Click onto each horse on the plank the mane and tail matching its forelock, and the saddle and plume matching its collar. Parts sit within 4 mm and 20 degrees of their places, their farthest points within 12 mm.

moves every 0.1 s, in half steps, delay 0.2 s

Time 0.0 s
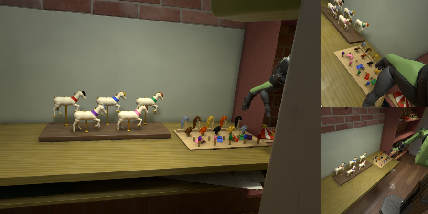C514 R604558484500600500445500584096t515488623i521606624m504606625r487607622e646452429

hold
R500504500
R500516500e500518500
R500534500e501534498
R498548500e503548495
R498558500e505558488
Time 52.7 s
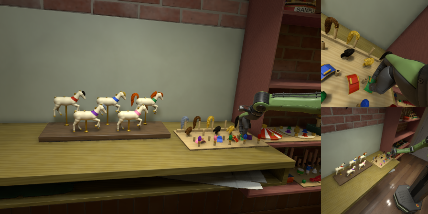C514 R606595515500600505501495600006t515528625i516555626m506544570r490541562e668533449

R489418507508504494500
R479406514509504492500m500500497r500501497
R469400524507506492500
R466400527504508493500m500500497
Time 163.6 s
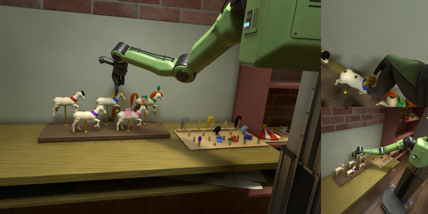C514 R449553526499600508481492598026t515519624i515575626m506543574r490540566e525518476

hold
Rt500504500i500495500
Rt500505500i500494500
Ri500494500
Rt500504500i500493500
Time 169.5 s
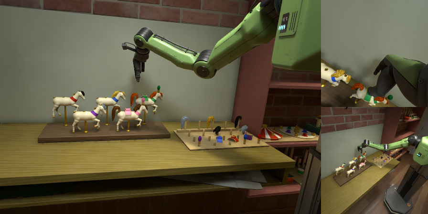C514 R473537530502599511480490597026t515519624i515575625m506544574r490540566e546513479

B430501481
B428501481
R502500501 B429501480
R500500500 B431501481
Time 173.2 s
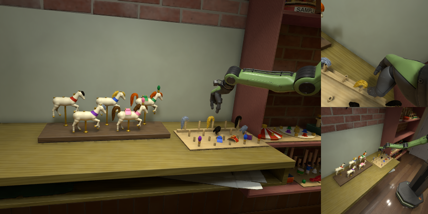C514 R574571537501600507480493598026t515519624i515575625m506544574r490540566e642521468

R502552501496496502500t500504500
R501550503t500504500i500495500
R502538501t500504500
R501522498499500502500t500504500i500495500
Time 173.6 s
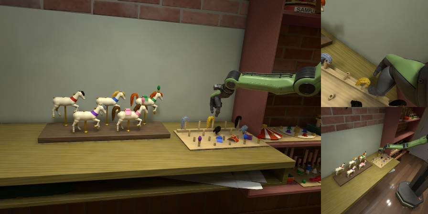C514 R574576537500600507479493597021t515522624i515571625m506544574r490540566e641521467

R501510498t500504500i500495500
R500502500500500500500t500504500i500495500
R500500500t500504500i500495500
Rt500504500i500495500
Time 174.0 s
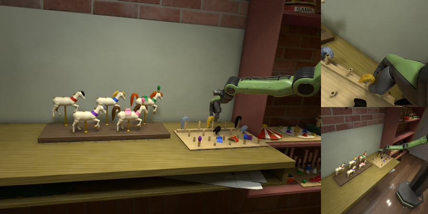C514 R574583537498600505478495597013t515527624i515566625m506544574r490540566e639522466

Rt500504500i501495500
Rt500504500i501495500
Rt500504500i501495500
Rt500504500i500495500
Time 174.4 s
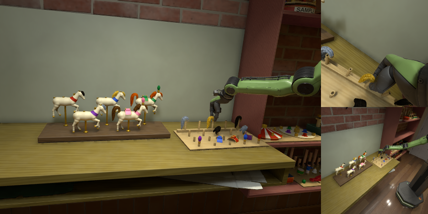C514 R574583537499600505477495597005t515531624i516559626m506544574r490540566e639521466

Rt500502499i500497499
Rt500506498i501493497m500500498r500500498
R500494500t501510496i502489495m500500497r500500497
R500484500t501512497i502489496m500500497
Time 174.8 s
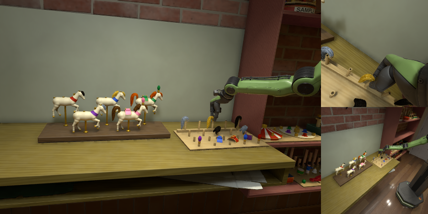C514 R574583537499600505477495597002t515534625i516557626m506544574r490540566e639521466

R500474500503500499500m500500497r500500497
R501468498503502499500t501509498i501493498m500500497r500500497
R500450496502502497500t501505499i501496499m500500497
R502428492504504493500m500500497r500500497
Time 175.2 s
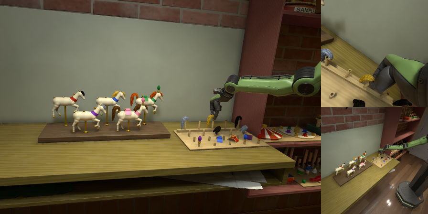C514 R574581537499600505478494597000t515534624i516555625m506544571r490540563e640522467

R505412484505504491500m500500497r500501498
R508406475503502490500t501506498i501494498
R512402470503502490500t501507498i501493498r500501499
R513402468505502491500t501508497i501492497m500500498r500501499
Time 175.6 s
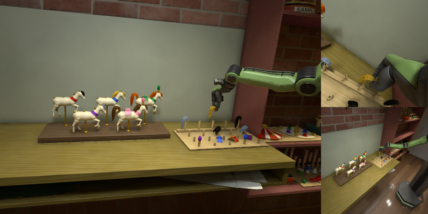C514 R575567535503600509480492598001t515534625i517556626m506544567r490541559e643521469

R513404468506502494500t501509497i501491497m500501498r500501498
R513406468507502497500t501510497i501490496m500501498
R511422474505502499500t501511496i501490496m500501498r499501498
R509442482504500500500
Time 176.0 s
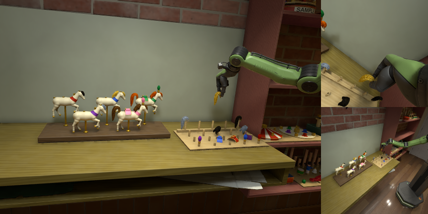C514 R578547529508599513480489597001t515534624i517555625m506544565r490542558e646519472

R505468489t501511497i501491497
Rt501507498i501495498
R500498500500500500500t501505499i501497499m500499501r500500501
Ri501496499m500499502r501499502
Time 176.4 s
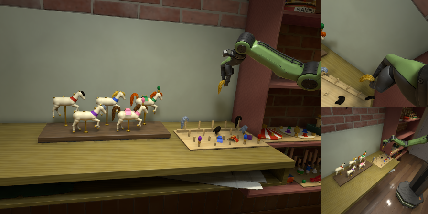C514 R580534525508598516481486597001t515534624i516555625m506545563r489543556e647517474

Rm500499503r501499503
B503500501
B510500503
B520500507
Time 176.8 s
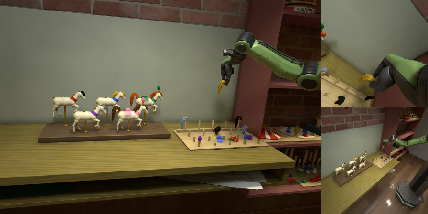C514 R580534525508598516481486597001t515534624i516556626m506544565r490542557e647517474

B530500511
B539501514
B547501516
B555501517
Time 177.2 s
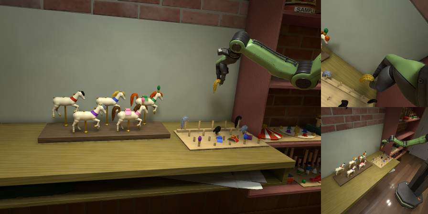C514 R571533525508598516480485597001t515534624i516556626m506544566r490542559e639517475

B561501518
B565501521
R496500499 B568502522
B571502523
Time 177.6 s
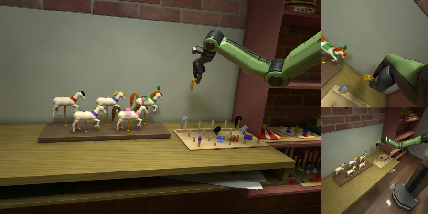C514 R541534523507598517475486596001t515534624i516556626m506544566r490542559e611517477

B572502522
B572501521
R501500498 B570501521
B566501521
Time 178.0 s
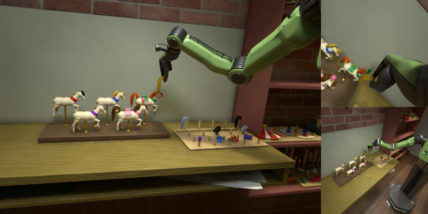C514 R501534519506598517468486594001t515534624i516556626m506544566r490542559e575517478

B561501520
B556501518
R503498500 B549501516
B541501513
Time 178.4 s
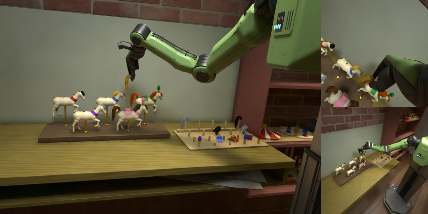C514 R464534513505598517463486592001t515534624i516556626m506544566r490542559e541517476

B533501509
B523500506
B513500503
hold
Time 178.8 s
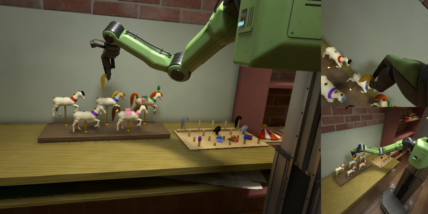C514 R440534508505598518459486590001t515534624i516556626m506544566r490542559e519517474

hold
hold
hold
hold
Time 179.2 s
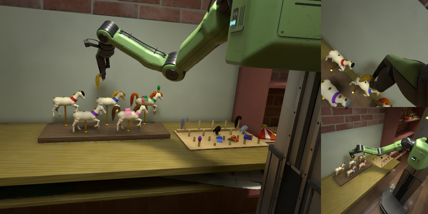C514 R437534507504598518459486590001t515534624i516556626m506544566r490542559e515517474

R492506508496506501500
R487512521492512500500
R479518533486518503500
R473526538484522504500
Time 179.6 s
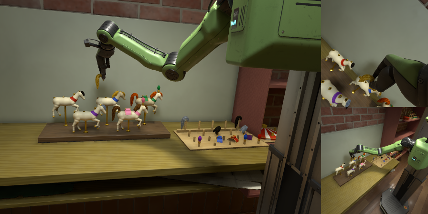C514 R437534507504598518459486590001t515534624i516556626m506544566r490542559e514516474

R470534541482524504500t502505499i501494498
R473538544482524507500t502507498i501493497
R477548537484520507500t502508498i501492497m500500499r500500499
R484556527489514506500t501509497i501492497m500500498r500501498
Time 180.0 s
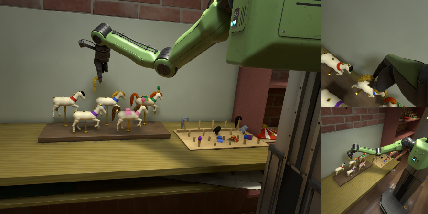C514 R431540515504600504474497597001t515534624i517556626m506544566r490542559e506512471

R492552514493506504500t501511497i501491497
R497540508i501490496m500501498r499501498
R500528503t500509497i501491497m500501498
R501522499t500506498i501495498m500500499
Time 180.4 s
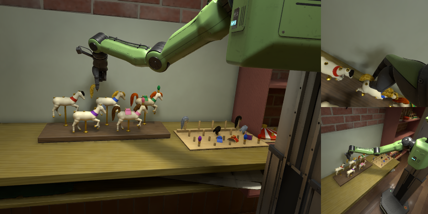C514 R428549520501600495485505599001t516534624i517555625m506544565r490543558e499508469

R501518499t500505499i501496499m500499501r500499501
R500514500m500499502r501499502
R500514500m500499502
R499514499m500500502r500499502
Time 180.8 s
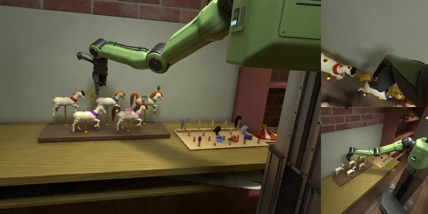C514 R427555521500600495484505599001t516534624i516556625m506545564r489543556e500509468

R500514500500500500500
R500512500
Rt501505498i501494498
Rt501506498i501493498
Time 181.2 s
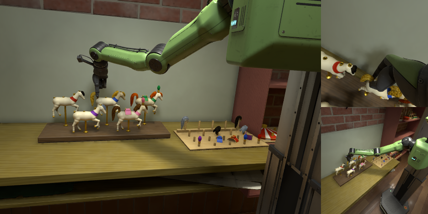C514 R428558521500600494484506599001t515534625i516557626m506544566r490542559e500510468

Rt501507498i501491497m500500499r500501499
Rt501508498i501490497m500500498r500501498
Rt501507498i501493497
Rt501502499i501498499m500500501r500499500
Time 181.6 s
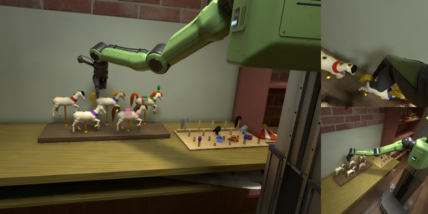C514 R427559521499600494484506599001t515535624i516556626m506544566r490542559e500510468

Rt500499500i500501500r500499502
Rt500498500i500502500
Rt500497500i499503500r500500501
Rt501496500i500504500
